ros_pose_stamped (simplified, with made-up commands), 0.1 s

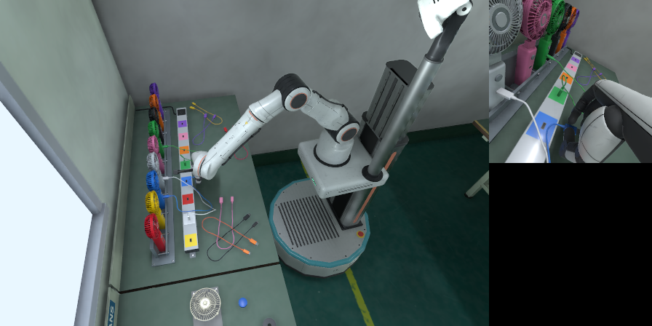R 692 -80 36, 15 -8 -99, -12 -99 6, 1, tips 25 50 154, 26 81 157, 9 62 97, -14 58 86, -30 57 78. Base. Camera 669 787 1137, -15 -62 -77, -97 24 -1
pose: {position: {x: 0.6915, y: -0.0800, z: 0.0361}, orientation: {x: 0.995, y: -0.055, z: 0.076, w: 0.034}}
gripper: {position: 0.0007}
thumb: {thumb_x: 0.0246, thumb_y: 0.0495, thumb_z: 0.1543}
index: {index_x: 0.0260, index_y: 0.0811, index_z: 0.1566}
middle: {middle_x: 0.0091, middle_y: 0.0620, middle_z: 0.0967}
ring: {ring_x: -0.0139, ring_y: 0.0583, ring_z: 0.0860}
little: {little_x: -0.0304, little_y: 0.0568, little_z: 0.0780}
base: {forward: 0.0000, left: 0.0000, turn_left: 0.000}

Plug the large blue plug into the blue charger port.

pose: {position: {x: 0.6933, y: -0.0806, z: 0.0362}, orientation: {x: 0.995, y: -0.055, z: 0.077, w: 0.034}}
gripper: {position: 0.0000}
thumb: {thumb_x: 0.0251, thumb_y: 0.0519, thumb_z: 0.1533}
index: {index_x: 0.0266, index_y: 0.0790, index_z: 0.1558}
middle: {middle_x: 0.0091, middle_y: 0.0620, middle_z: 0.0966}
ring: {ring_x: -0.0141, ring_y: 0.0580, ring_z: 0.0860}
little: {little_x: -0.0299, little_y: 0.0568, little_z: 0.0779}
base: {forward: 0.0001, left: 0.0001, turn_left: 0.000}
